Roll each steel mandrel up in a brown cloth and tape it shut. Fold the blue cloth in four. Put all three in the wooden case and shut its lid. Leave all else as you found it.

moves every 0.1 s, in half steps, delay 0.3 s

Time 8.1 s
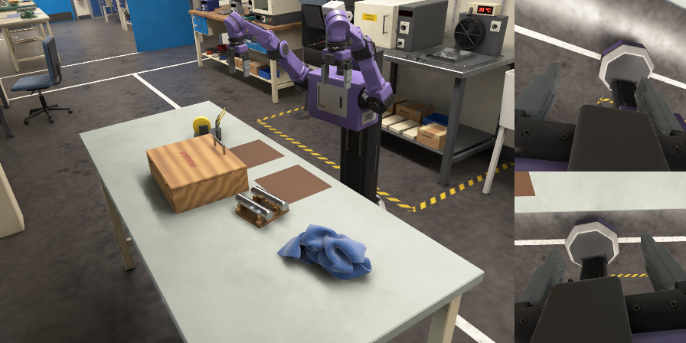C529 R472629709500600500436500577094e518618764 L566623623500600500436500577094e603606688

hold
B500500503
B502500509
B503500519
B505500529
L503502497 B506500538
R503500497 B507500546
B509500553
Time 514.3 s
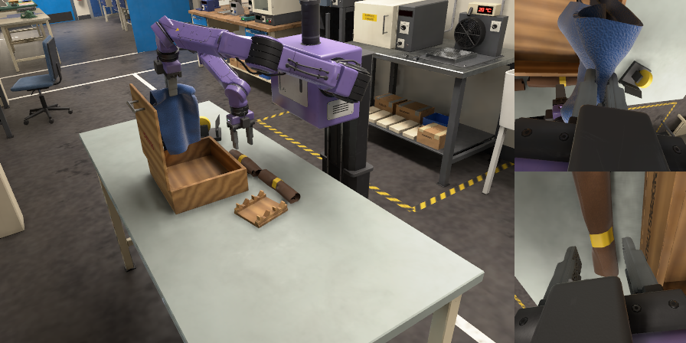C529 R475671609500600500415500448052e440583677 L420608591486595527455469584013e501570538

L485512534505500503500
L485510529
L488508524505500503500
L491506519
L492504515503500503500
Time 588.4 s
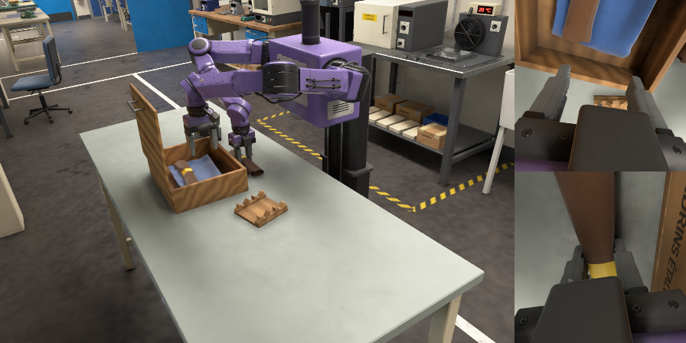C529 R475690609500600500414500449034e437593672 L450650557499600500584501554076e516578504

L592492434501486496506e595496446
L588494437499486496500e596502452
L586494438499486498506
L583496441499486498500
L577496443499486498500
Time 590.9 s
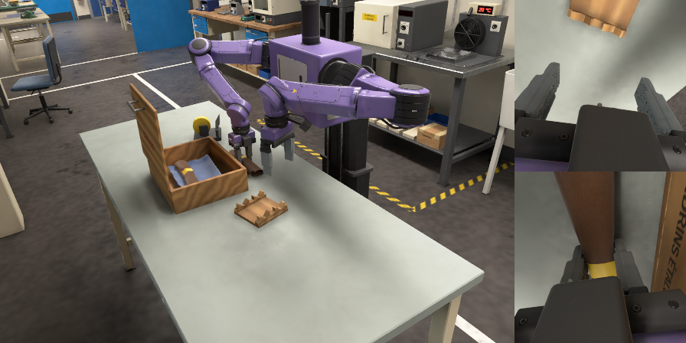C529 R475690609500600500414500449034e437593672 L508645515500600500563500578094e586593484

R500498500
R500496500
R500494500
R500490500
R500486500
R500480500
R502474499
R502468499
R500458500
R500452500
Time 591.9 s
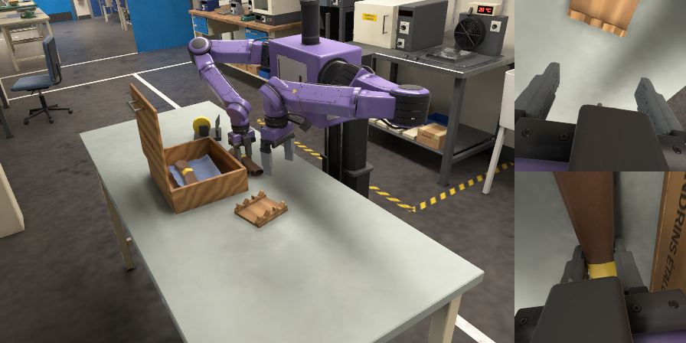C529 R475689609500600500414500449034e438592672 L507645515500600500563500578094e586593484

R500446500
R499442498e508474521
R495436497e510472522
R491428496500502500500e513468523
R483422490e513462525
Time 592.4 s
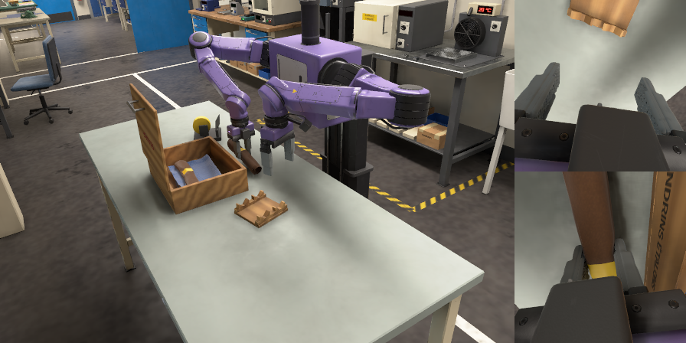C529 R475680609500600500414500450034e439586675 L507645515500600500563500578094e586593484

R475420484498504501500e516462520
R465428479e515464515
R454442471498504501500
R442458465500504500500
R430470458500506500500
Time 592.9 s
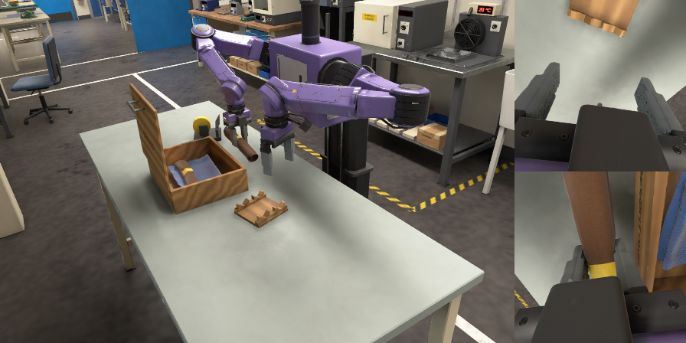C529 R471665608500600500413500451034e441579680 L508646515500600500563500578094e586593484

R420482452
R419490448499506502500e492510471
R419502448499506502500e490518463
R423512449498506501500
R431522455498506501500
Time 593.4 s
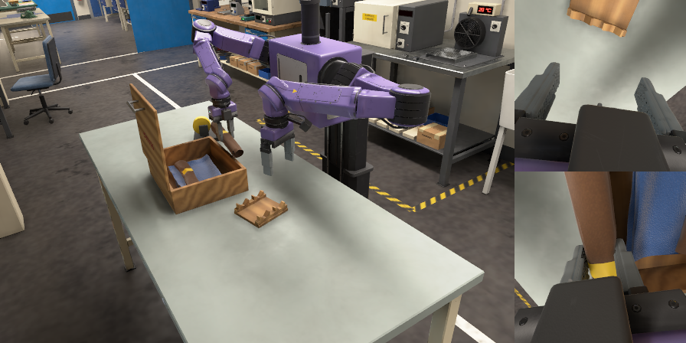C529 R457659599501600500411501454034e441577676 L507646515500600500563500578094e586593484

R444526464
R462532476500504500500
R477534486
R488536493
R495536495e493528491
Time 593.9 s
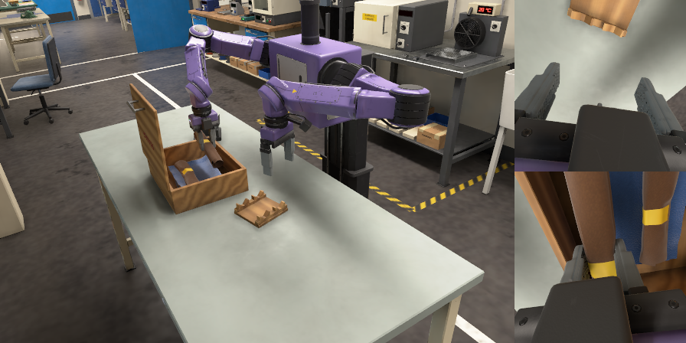C529 R442664589500600500410500457034e439581668 L507646515500600500563500578094e586593484

R497536497e494528493
R499534498e496522493
R500528500e497518497
R500522500e498512494
R500516500
